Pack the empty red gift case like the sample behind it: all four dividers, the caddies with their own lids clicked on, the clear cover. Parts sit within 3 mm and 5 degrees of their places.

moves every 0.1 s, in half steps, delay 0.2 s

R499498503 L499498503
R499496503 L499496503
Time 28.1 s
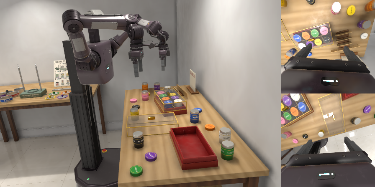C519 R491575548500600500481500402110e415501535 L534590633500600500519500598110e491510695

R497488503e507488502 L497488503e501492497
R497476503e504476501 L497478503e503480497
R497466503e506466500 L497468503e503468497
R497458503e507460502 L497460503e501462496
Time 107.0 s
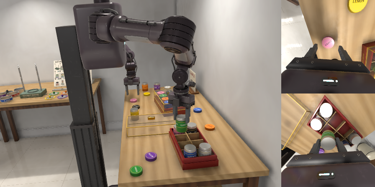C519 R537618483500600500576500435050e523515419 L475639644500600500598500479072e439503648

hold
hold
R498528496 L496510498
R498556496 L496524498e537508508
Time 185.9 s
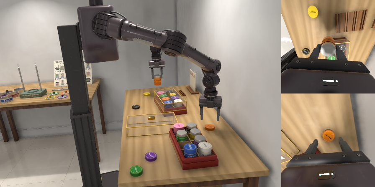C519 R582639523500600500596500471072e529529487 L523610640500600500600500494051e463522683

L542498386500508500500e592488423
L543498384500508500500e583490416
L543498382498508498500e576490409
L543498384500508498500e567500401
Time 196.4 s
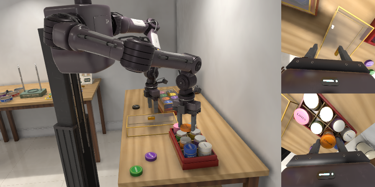C519 R540621470500600500576500435053e492527420 L506629549500600499533499406072e508518613

L453504617500522500500
L453504617502522499500
L452502615500522500500e389448520
L452502615500522500500e407444508
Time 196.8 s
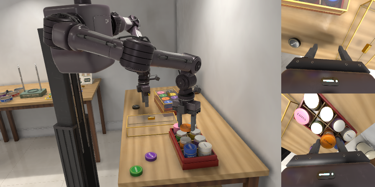C519 R540620470500600500576500435053e492527420 L496631575500600499518499402072e479511630

L452506615500522500500
L456514609501522497500
L467532580501516497500e510488498
L478546545500510500500e553508501
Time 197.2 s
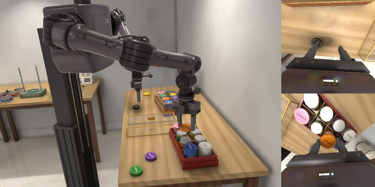C519 R540620470500600500576500435053e492527420 L485632601499600499502499400072e457499633

L490532517
hold
L497498497
L497498497
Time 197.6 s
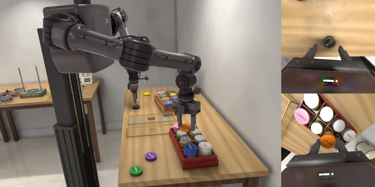C519 R540621470500600500576500435053e492527420 L481639613500600499493499400072e462498633

hold
hold
L501500497
L500500496
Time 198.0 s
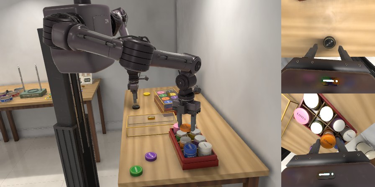C519 R540620470500600500576500435053e492527419 L481639613500600500494500400072e462498633

hold
hold
hold
R493520494 L495510498
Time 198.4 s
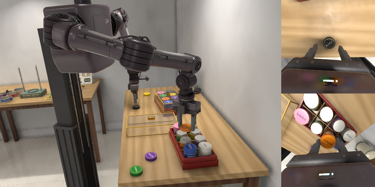C519 R540621470500600500576500435053e492527420 L481640613500600500494500400072e463499633

R491542489 L496524495e539518498
R493548488 L495530493e549522496
R494544492500502500500 L495528493e541526495
R496538495 L496526495
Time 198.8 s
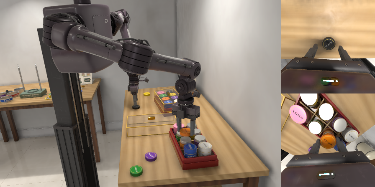C519 R539626469500600500576500435053e491529420 L481643612500600499494499400072e466500632

R496528500 L497522497
R497516499 L496522500
R497506499500500500510 L497520499500498500460
L499512498500498500460
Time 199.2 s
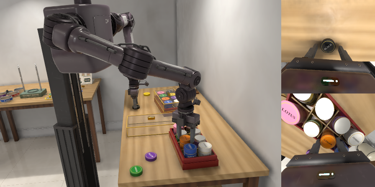C519 R539634468500600500575500434053e490533421 L480649612500600500494500400072e473505632

L499502498500500500460
hold
L497498499502500499460
L497498499502500499460
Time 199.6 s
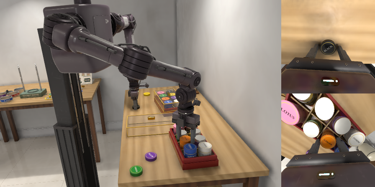C519 R539635468499600499575500434062e490534422 L480651612500600499494499400059e476508631

R497496499 L497498497500500500490
R497484499 L497498499500500500490
R497472499 L499498498500500500490
R497474499
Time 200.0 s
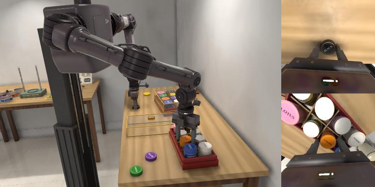C519 R539634468499600499575500434063e490534422 L480651612500600500494500400053e476508631

R497484497500500500467
hold
hold
R497498499
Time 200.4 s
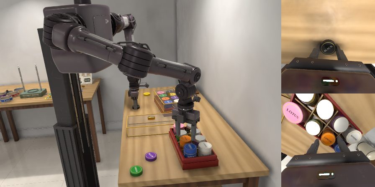C519 R539630468500600499575500434063e490532420 L480651611500600500494500400053e476508631

hold
hold
hold
hold
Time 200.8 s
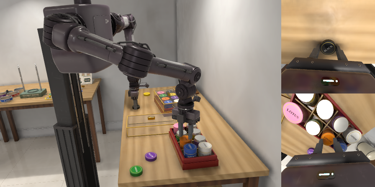C519 R539630468499600500575500434030e490532420 L480651611500600500494500400053e476508631

R497500499 L499494498
R497510499 L507472486499502498500
R497520499 L517452469499506498500
R497522497 L534452439500510500500
R497522497 L554462413501514502500
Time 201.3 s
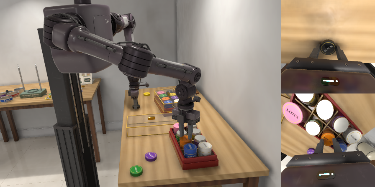C519 R539631468499600499575500434030e490532421 L481649610500600499494499400053e474506631

R497524497500500500500 L565470399501516502500
R497526497 L567476399500518500500
L567478399500518500500
R496522495 L565478399500516500500
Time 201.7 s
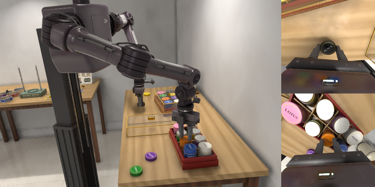C519 R539632468500600500575500434030e490533421 L491640594500600500484500401053e475506631

R492498497500498500500 L565478399500516500500
R483474496500494500540e498480481 L565478399500518500500
R447472495500482500540 L563476398500518500500
R407488492499472498540 L556474399500516500500
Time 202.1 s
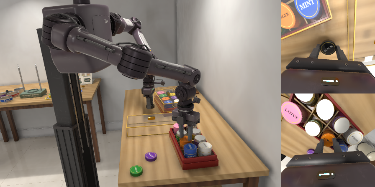C519 R538632468500600500576500435030e490533421 L506635572500600499471499404053e488517626

R387506495502466499537 L554476400502516499500e586530427
R387516495500464500500 L559476400502518499500
R392524493500462500500 L565478399500518500500
R402528495501466502500 L565480399500516500500
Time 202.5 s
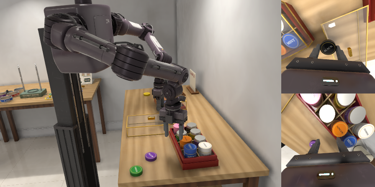C519 R522629467500600500587500450064e485531410 L520631549500600499459499409053e506525613

R427534497501476502500 L563478400500516500500
R455538498500486500500e493512499 L562478401499516498500
R477524497500492500500e499506503 L562478401499518498500
L561478404500518500500
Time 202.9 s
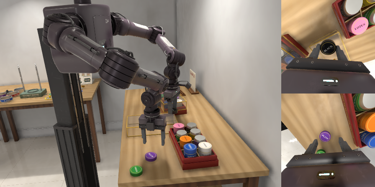C519 R502636466500600500596500473072e478534403 L535626527499600500447500415053e520529594

R497500499500500500500 L549480417500514500500e533478405
L536484438499510498500e524474424
L521490467e512482458
Le503498486
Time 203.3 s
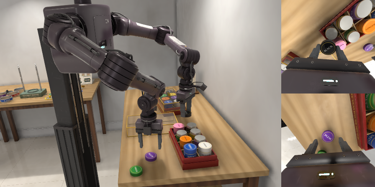C519 R499639465500600500597500476072e478535403 L548622507499600500437500422053e529527573

hold
hold
hold
hold
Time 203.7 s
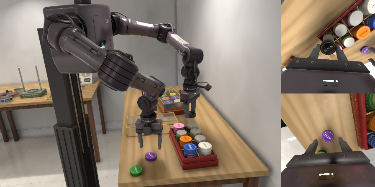C519 R499639465500600500597500476072e478535403 L551620502500600500435500424053e530525568

hold
R500500500
hold
hold
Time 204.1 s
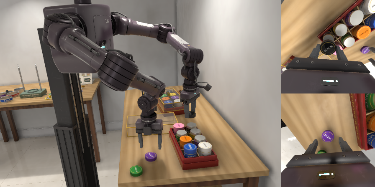C519 R499639465500600500597500476072e478535403 L551621502500600500435500424053e530525568

hold
R497512499 L501520497500502500500
R495526498500502500500 L506542493
R495532498 L505548491
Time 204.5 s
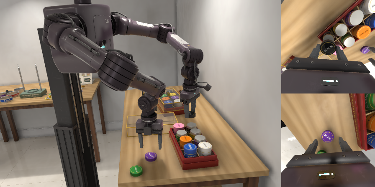C519 R500639465500600500597500476072e478535403 L551621502500600499435500424053e530525568

R497530497 L502544495
R497526499 L499536498
R497524499 L498528501
R496522500 L498516501
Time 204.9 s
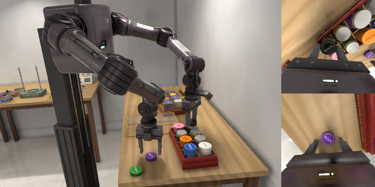C519 R499646465500600500597500475072e477538405 L552632501500600500435500424053e529530564

R497520499500502500460 L498506501500500500510
R498512501500502500460
R498504501500500500460
hold
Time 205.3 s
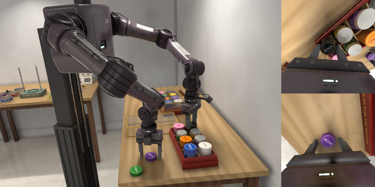C519 R499651465500600500597500474072e477540406 L552635501500600500435500424053e529532563

hold
R498498501499500498460
R498498501499500498490
R498498501500500500490
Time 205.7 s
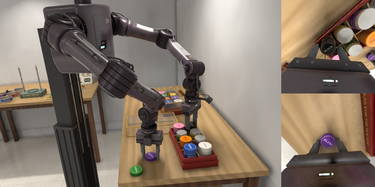C519 R499651465500600500597500475053e477541406 L552635501500600500435500424063e529532563

R498500501500500500490 L498496501
L498484501
L498472501
L498474501
L498484501500502500467
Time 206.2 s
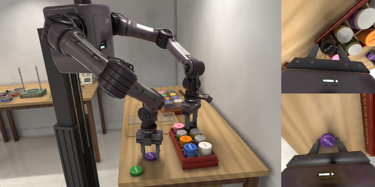C519 R499651465500600499597500475053e477541406 L552634501500600500435500424063e529531563

hold
hold
L498498501
hold
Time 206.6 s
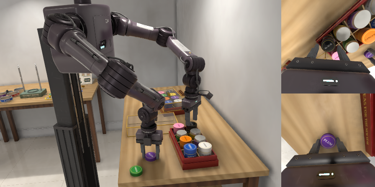C519 R499651465500600499597500475053e477541406 L553630501500600500434500425056e529530564

hold
L497500499
L497510499
L496520502
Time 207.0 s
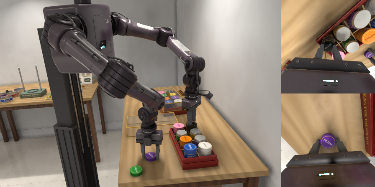C519 R499651465500600499597500475053e477541406 L553630501500600500434500425030e529530564

L496522502
R500492500 L498522501
R504464500 L496524502
R516432502501504502500e510466487 L496526502
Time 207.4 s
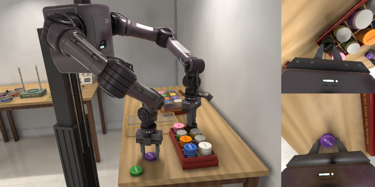C519 R498651465500600499597499475053e477541406 L553632501500600500434500425030e529531563

R543416503501510502500e520458496
R573414507500516500500e529458507 L497520503
R596430510500520500500 L495492504
R610448511500524500500 L493458514500496500540
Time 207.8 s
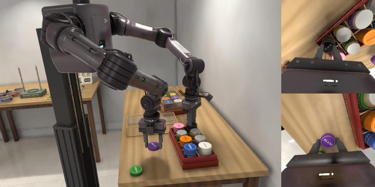C519 R505636466500600500595500470053e479535404 L553632501500600500434500425030e529531563

R615460513500526500500 L485440546499488498540
R613468514499526498500 L472448586500480500540
R614472516499526498500 L463470610500474500540
R611474515499526498500 L464488616500472500540e467484604
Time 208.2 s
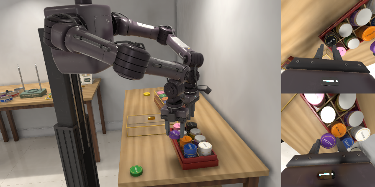C519 R530626467500600500588501452053e487529412 L551624507500600500439500421030e529528570

R596480510499522498500 L466500617500472500540e457482602
R574486505499518498500 L466500613500472500540
R539492500 L462500613501472502540
R510496498 L462498613501472502530
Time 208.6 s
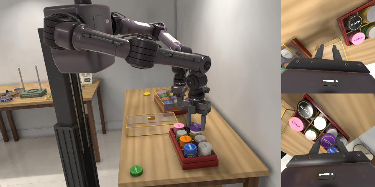C519 R553621471500600500578500437053e495527429 L543622533501600500457500410035e522524594

L463498615500472500500
L463500615500472500500
R495498498500502500500 L463500615500472500500
L465500614500472500500
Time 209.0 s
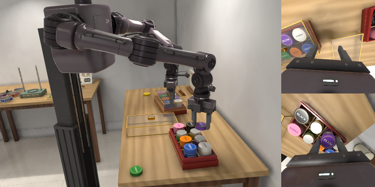C519 R556620471500600500576500436053e497526434 L536622559500600499478499403070e506519615

L465500616500472500500
R497500497 L465498614500474500500
L465498614500474500500
L465498614502472499500
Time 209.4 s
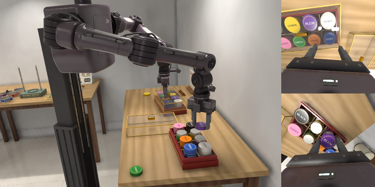C519 R556620471500600500576500435053e497526434 L528622585500600499499499400072e486512628

L465498614502472499500e438478514
L465500614501472502500
L466500613500472500500
L465500616500472500500
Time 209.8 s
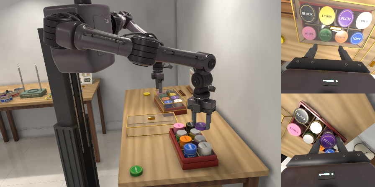C519 R556621471500600500576500435053e497526434 L521622610500600500520500402072e470504632

L465498614500472500500
L463498615500472500500
L463498615502472499500e485498500
L465498614502472499500e494504501
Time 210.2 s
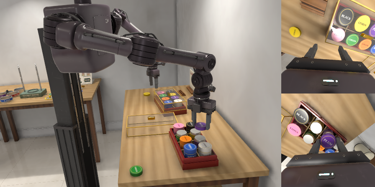C519 R556621471500600500576500435053e497526434 L513622636500600499541499409072e461500633

L465498614500472500500e507510501
L466504611500472500500e522516501
L472538591502476499500e544532500
L479570568502482499500e575540498
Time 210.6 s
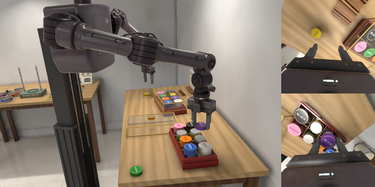C519 R556620471500600500576500435053e497526434 L506622662500600499560499420072e458500633

L489574540e586542491
L493564514503498501500
L497538497
L498510495
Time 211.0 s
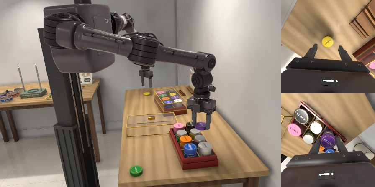C519 R556621471500600499576500435053e497526434 L502636675500600499568499427072e471507632

L495498498
hold
hold
hold
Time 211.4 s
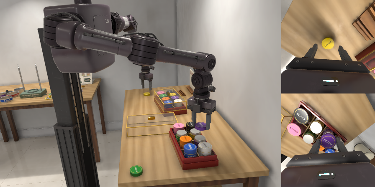C519 R556621471500600500576500435053e497526434 L502640675500600500568500427072e476510631

hold
L498496496
L498494495
R497498497
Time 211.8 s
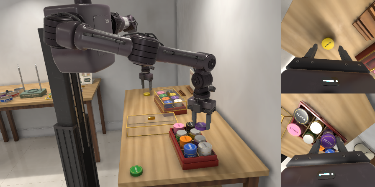C519 R556621471500600500576500435053e497526434 L502640675500600500568500427072e476510631

hold
hold
hold
R491520495 L497510499
R487542490 L495522498500502500500
